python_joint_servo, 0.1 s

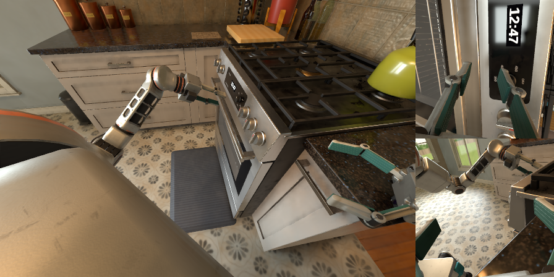R joints 50 41 -26 116 -82 75 -72, 503 -73 948, -10 98 -14, 99 10 -1, 144. L joints 38 39 3 107 -132 80 26, 711 351 856, 70 -54 -47, 18 -51 84, 46. Torso joints 153. Camera 208 48 1230, 54 39 -74, 59 -81 0
right.servo_j([0.878, 0.708, -0.452, 2.027, -1.425, 1.312, -1.259])
right.gripper.move(0.144)
left.servo_j([0.669, 0.687, 0.053, 1.866, -2.308, 1.400, 0.451])
left.gripper.move(0.046)
torso.move(0.153)

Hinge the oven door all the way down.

right.servo_j([0.815, 0.687, -0.424, 2.006, -1.378, 1.299, -1.309])
left.servo_j([0.801, 0.744, -0.096, 1.799, -2.486, 1.509, 0.626])
torso.move(0.152)
